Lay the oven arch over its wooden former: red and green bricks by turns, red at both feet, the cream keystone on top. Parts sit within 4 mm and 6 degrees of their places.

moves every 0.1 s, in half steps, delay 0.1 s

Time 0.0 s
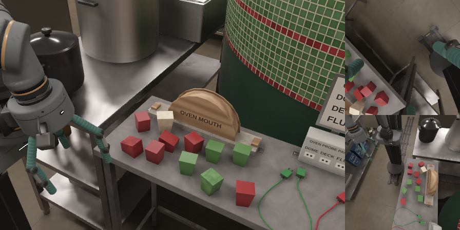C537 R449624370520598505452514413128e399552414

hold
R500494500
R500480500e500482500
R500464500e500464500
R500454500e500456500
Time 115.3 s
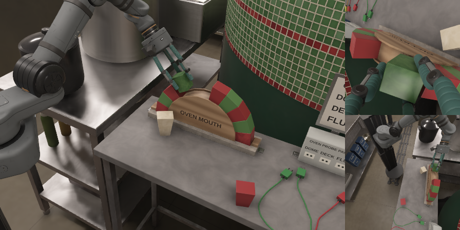C537 R513652503558575468426533442057e442564486

hold
R499500499
hold
R501504499500502500500
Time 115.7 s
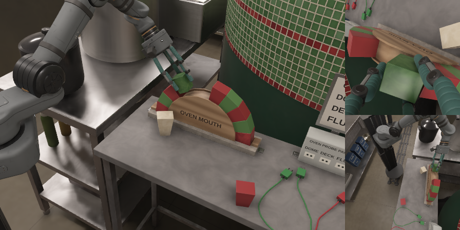C537 R513653504558575469426533441057e442565486

R501506499
R501508499500502500500
R501508499
R501510499
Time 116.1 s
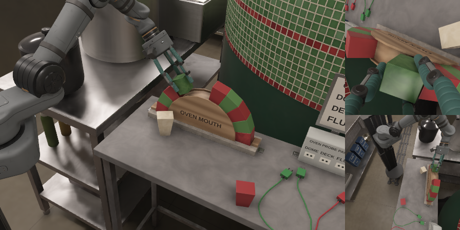C537 R514654503558575468425533442057e442566487

R501510499
R501510499
R501508499
R501508499
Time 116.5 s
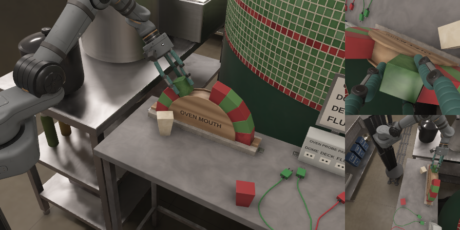C537 R514656503558575468425533442057e443567487

R501508499
hold
R500502500
hold
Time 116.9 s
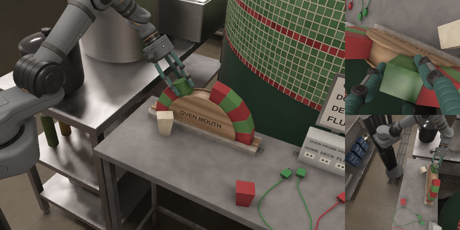C537 R514658503557575468425533443057e444568487

hold
R500502500500500500516
hold
R497500500
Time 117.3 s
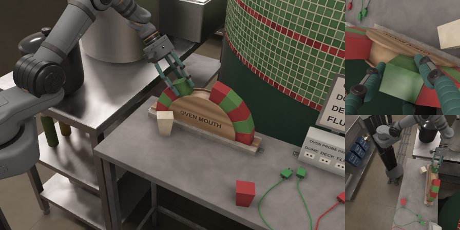C537 R514658503557576468425533443062e444568487

R496494501
R487482507
R477466511
R472444511
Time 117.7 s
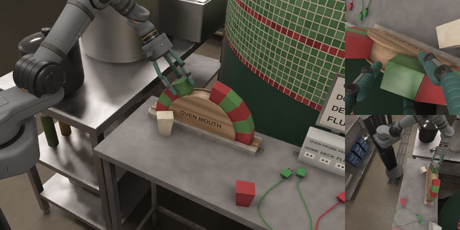C537 R512656504557576468425533443073e443567487

R473428507
R489426489
R510436467501500501509
R532452439501496504500
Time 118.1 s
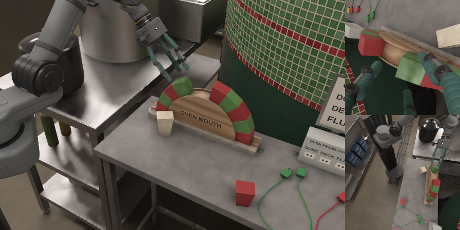C537 R508641504558576469425533442073e437559484

R546468416504492507500
R548486404507492510500
R542498398507490510500
R538510397506488508500
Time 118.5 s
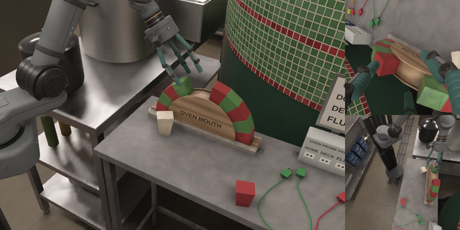C537 R518635485555580475427531439082e440551467

R532518397506488508500
R532526397506490511500
R532530397506490511500
R532534397504490510500
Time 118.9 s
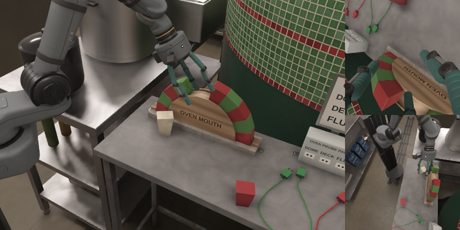C537 R525639462551585483430529434082e445546449

R532538399503490508500
R534540404501488510500
R538544405501488510500
R542546407501490510500
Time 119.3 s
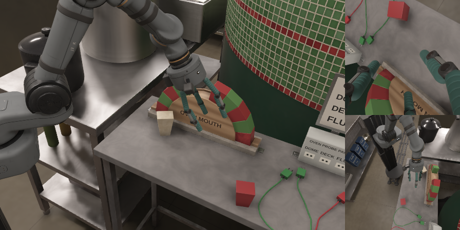C537 R532648441545588489434525429082e453546434

R545548409500490508500
R548550415500490508500
R551552418500490508500
R551552426500490506500
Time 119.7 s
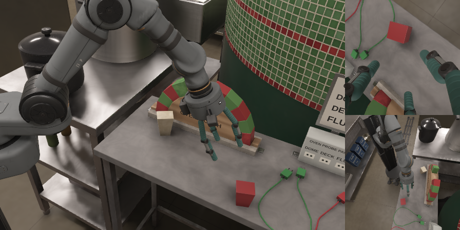C537 R542659421539592493438521424082e466553420

R546550436500494503500
R537540455
R527530473
R513516490499498499500
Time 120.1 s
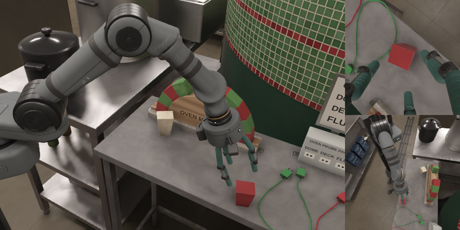C537 R551669408537593494440519422082e477563410

hold
R500500500
hold
R501504501
